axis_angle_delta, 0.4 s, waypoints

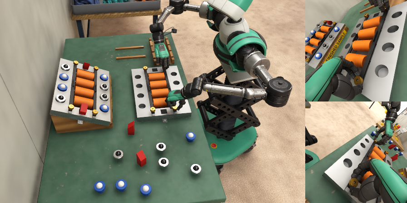R 435 -9 54, 0 0 -100, -18 98 0, 19, tips 14 31 124, 25 64 125, 6 65 125, -10 40 59, -21 40 54. L 428 335 54, 0 1 -100, -78 63 1, 19, tips 16 -32 124, 24 -66 125, 6 -67 125, -10 -41 59, -21 -40 54. Base. Camera 657 1311 1061, -8 -71 -70, -99 12 0

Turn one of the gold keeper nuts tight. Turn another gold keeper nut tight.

right position: -0.1 0.0 -0.1; rotation: 0.01 -0.01 -1.00 43.9; gripper: 0.4; thumb: 0.3 0.9 -0.2; index: -0.2 -0.7 -0.2; middle: 0.0 -0.4 -0.1; ring: 0.0 0.1 -0.3; little: 0.0 0.2 -0.3
left position: 0.2 0.0 0.1; rotation: 0.00 0.00 -1.00 43.5; gripper: 0.4; thumb: -0.1 -0.8 -0.2; index: -0.2 0.4 -0.1; middle: 0.0 0.4 -0.1; ring: 0.0 -0.1 -0.2; little: 0.0 -0.2 -0.3
base: 0.0 0.0 0.0
